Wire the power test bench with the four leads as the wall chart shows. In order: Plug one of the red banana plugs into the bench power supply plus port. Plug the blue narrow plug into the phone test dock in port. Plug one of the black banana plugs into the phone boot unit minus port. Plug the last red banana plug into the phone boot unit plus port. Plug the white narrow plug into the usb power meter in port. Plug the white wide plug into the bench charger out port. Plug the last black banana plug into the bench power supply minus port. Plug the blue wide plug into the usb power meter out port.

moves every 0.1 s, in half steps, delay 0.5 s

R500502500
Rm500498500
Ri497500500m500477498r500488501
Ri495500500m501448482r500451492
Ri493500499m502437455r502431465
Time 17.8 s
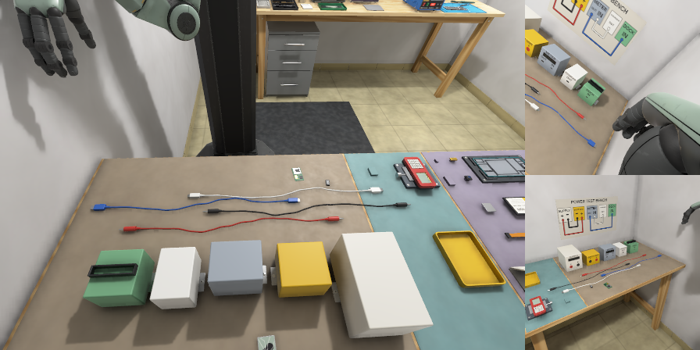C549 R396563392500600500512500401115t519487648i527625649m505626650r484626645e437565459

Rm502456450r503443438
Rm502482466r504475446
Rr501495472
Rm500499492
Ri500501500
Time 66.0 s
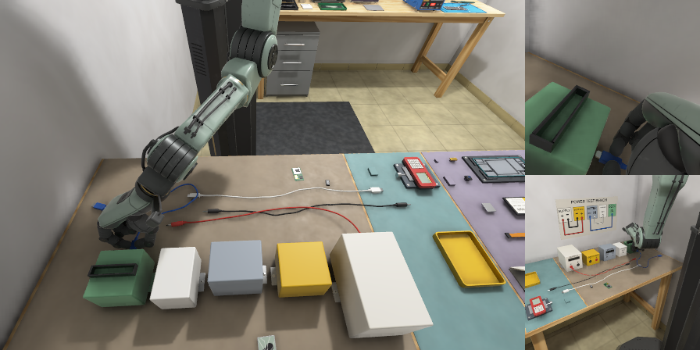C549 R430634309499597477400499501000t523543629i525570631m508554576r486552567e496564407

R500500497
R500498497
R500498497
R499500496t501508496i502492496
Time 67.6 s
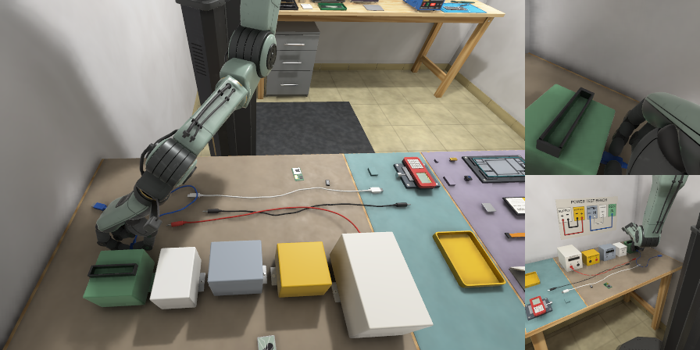C549 R429635307499597477400500502000t522544628i526570631m508554576r486552567e495563405

R502500493
R503500492500502500500
R502498490500502500500
R502498490500502500500
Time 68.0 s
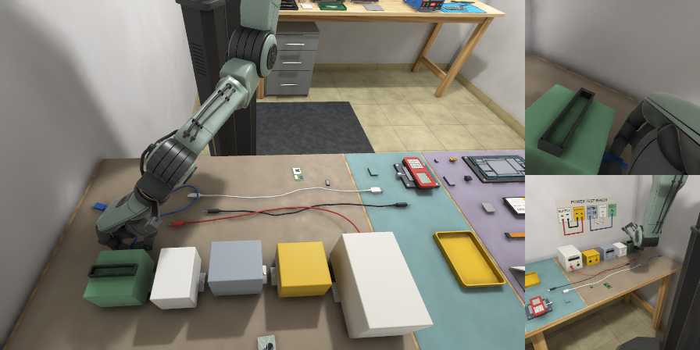C549 R430635307499597477400500502000t521544628i525570631m508554576r486552568e495563405

R503498489499504501500
R503498489
R502498487
R501498486500500500500
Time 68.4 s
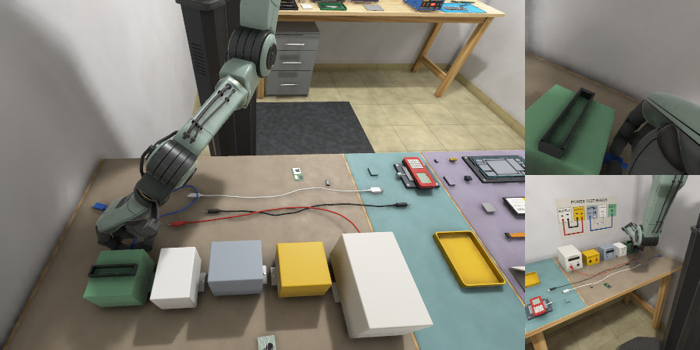C549 R430635307499597477400500504000t521544628i525570631m508554576r486552568e495563404

R502498485
R502500487
R502498487
R501498486t508519490i504480487
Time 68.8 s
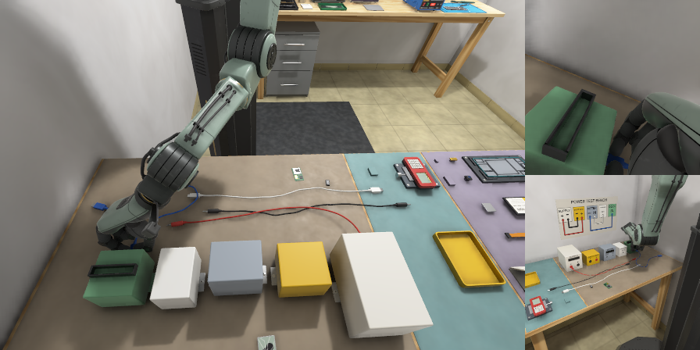C549 R430635306498597477400499506000t520544628i525570631m508554576r486552568e495562402

hold
hold
hold
R500500492t506519489
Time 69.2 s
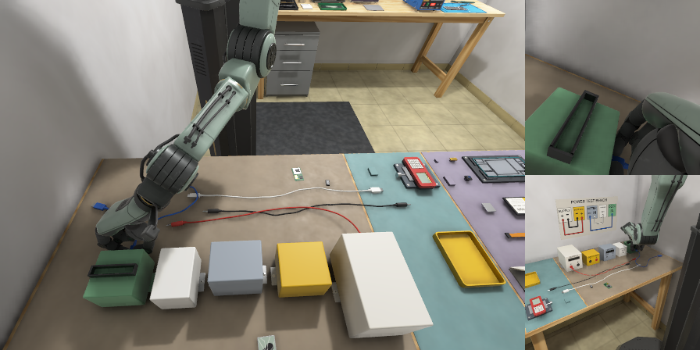C549 R430635305498597477400499507000t519544628i525570631m508554576r486552568e494562401

R500500497
R500500503
R498500507
R498502507
R498502510t505518490i504481488r500500499
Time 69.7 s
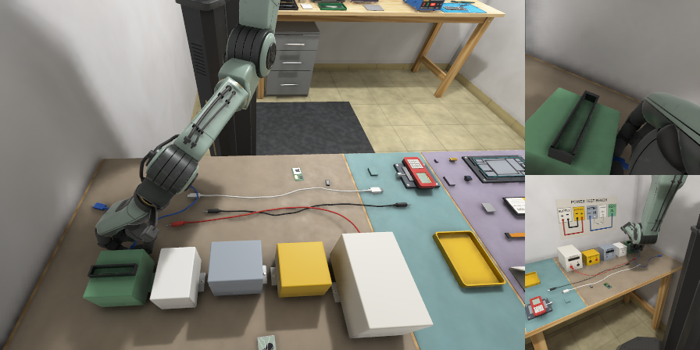C549 R430635305498597477400499507000t519544628i524570631m508554576r486552568e494561401

Rt504513493i503485491m500501499
Rt504513494i503486492
Rt503515492i503485491
Rt504517491i504483490
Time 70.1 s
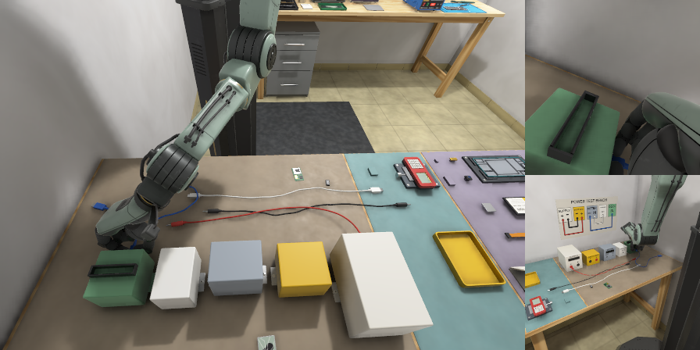C549 R430635305498597477400499506000t519544628i524570631m508554576r486552568e495562402

R500500506t504520489i504480488
R500500503
R500502497
R502502496t504518490i504482489
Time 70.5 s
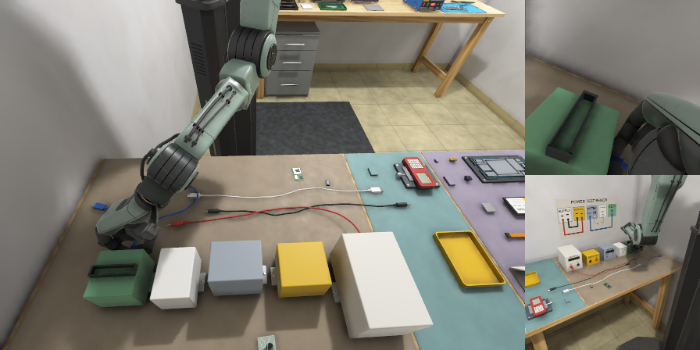C549 R430635305498597477400499506000t521544628i524570631m508555575r486552567e495562402

R503500494i504481488
R502500493t504519489i504480487
Rt503515492i503484491
R500500497t501505498i500494497
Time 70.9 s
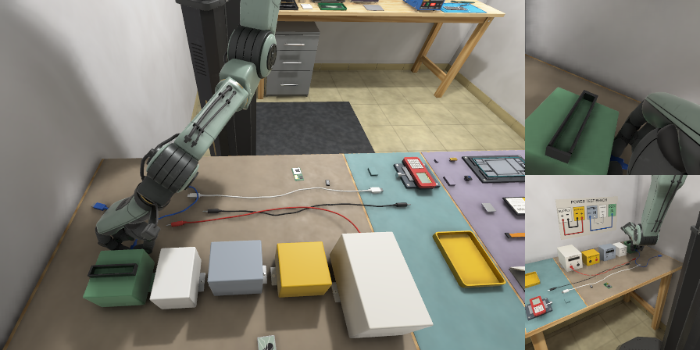C549 R430635305498597477400499506000t521544628i524570632m508555575r486552567e495562402

R500500503t501500500i499500500
Rt501499500i500501500
Rt501498500i500501500
Ri500501500
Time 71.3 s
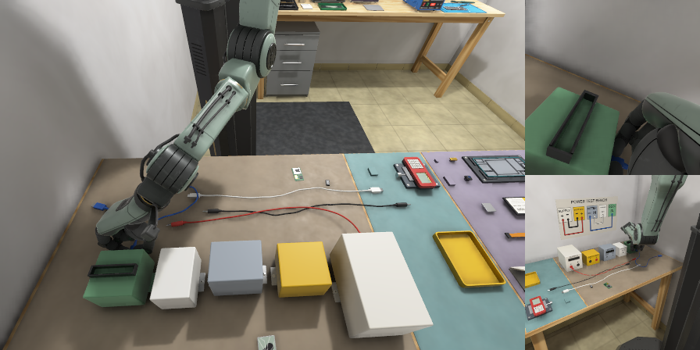C549 R430635305498597477400499507000t520544628i525570632m508555575r486552567e494562401

Rt501496500i500503499
Rt501495500i500505499m500499504r500498504
Rm500499507r500497507
Rt501498501i500501500m500500507r500498509
